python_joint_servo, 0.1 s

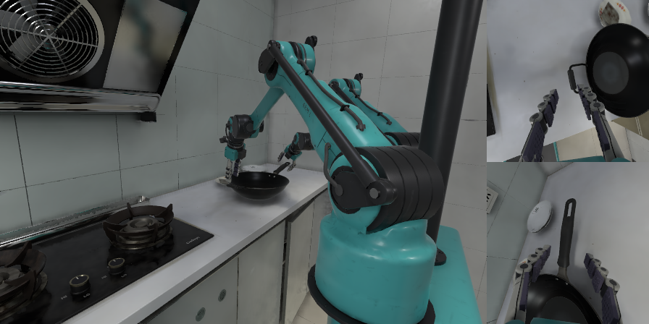R joints 45 61 129 6 43 -131, 647 -772 144, 57 -47 -68, -78 -5 -63, 70. L joints -36 55 119 4 64 38, 665 -294 170, 32 -30 -90, 1 -95 32, 42. Torso joints 219. Camera -8 559 458, 57 -79 -20, -81 -59 2
right.servo_j([0.789, 1.072, 2.252, 0.109, 0.742, -2.279])
right.gripper.move(0.070)
left.servo_j([-0.621, 0.959, 2.075, 0.063, 1.118, 0.665])
left.gripper.move(0.042)
torso.move(0.219)

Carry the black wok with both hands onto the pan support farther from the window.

right.servo_j([0.801, 1.115, 2.248, 0.171, 0.713, -2.393])
left.servo_j([-0.631, 0.993, 2.084, 0.068, 1.083, 0.672])
